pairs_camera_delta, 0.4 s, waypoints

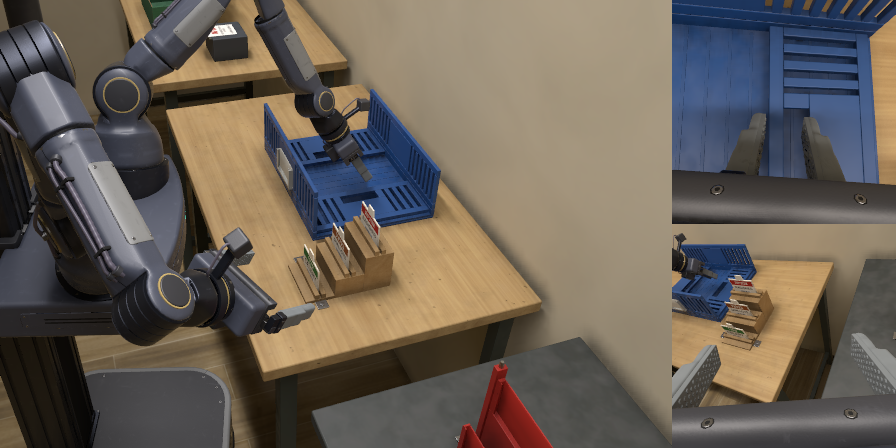R -83 81 969, 52 -4 86, 71 58 -40, 110. L 66 -123 1692, 50 64 58, 27 52 -81, 30. Base. Camera 1024, 5 -78 -62

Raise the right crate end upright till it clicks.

R: position x=+0 y=+0 z=+0 rotation rx=+0.0 ry=+0.1 rz=-0.1 | L: position x=+0 y=+39 z=+33 rotation rx=+0.1 ry=-0.5 rz=-0.3 | base forward=+0 left=+0 turn_left=+0.0
